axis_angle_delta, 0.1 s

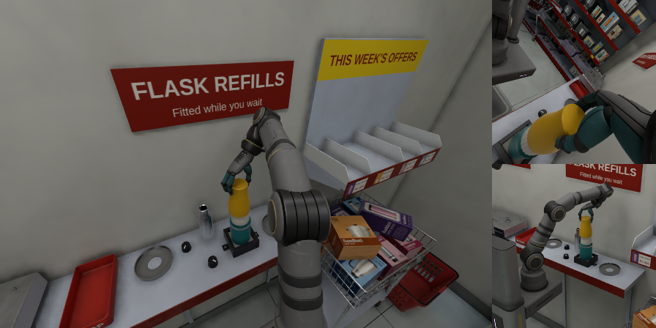R 442 -64 271, 0 0 -100, -15 99 0, 49, tips 13 10 105, 18 71 105, 4 71 105. Base. Camera 20 119 653, 75 -37 -54, -44 -90 0

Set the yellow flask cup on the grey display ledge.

position: -0.1 -0.1 2.8; rotation: -0.02 -0.01 -1.00 1.0; gripper: 3.4; thumb: 0.2 3.0 -0.7; index: -0.1 -2.0 -0.3; middle: 0.1 -1.3 -0.2
